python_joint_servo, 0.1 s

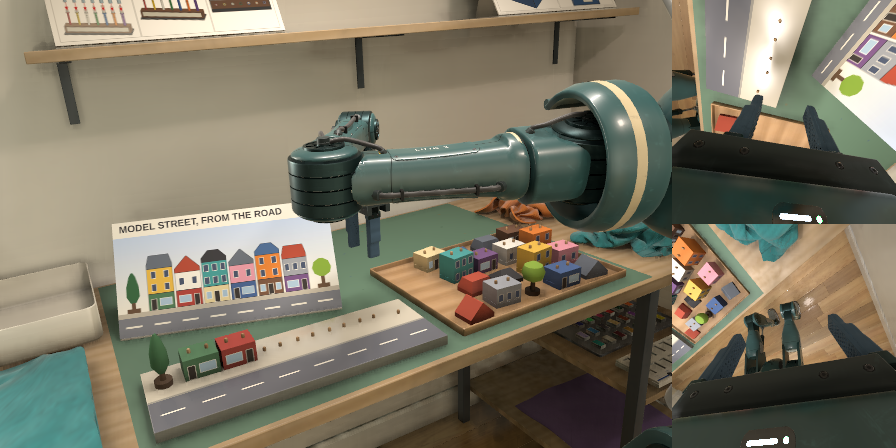R joints 136 66 -107 118 122 -98 60, 346 -262 1098, 1 12 -99, -12 -99 -12, 110. L joints 101 89 -99 112 90 -92 -47, 359 444 928, 0 1 -100, 94 35 0, 55. Torso joints 351. Base. Camera -556 619 1290, 94 -13 -32, -16 -98 -7
right.servo_j([2.369, 1.154, -1.869, 2.054, 2.126, -1.711, 1.043])
right.gripper.move(0.110)
left.servo_j([1.766, 1.556, -1.735, 1.947, 1.578, -1.601, -0.820])
left.gripper.move(0.055)
torso.move(0.351)
base.move(0.000, 0.000, 0.000)

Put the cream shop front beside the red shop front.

left.servo_j([1.753, 1.385, -1.714, 1.886, 1.609, -1.592, -0.694])
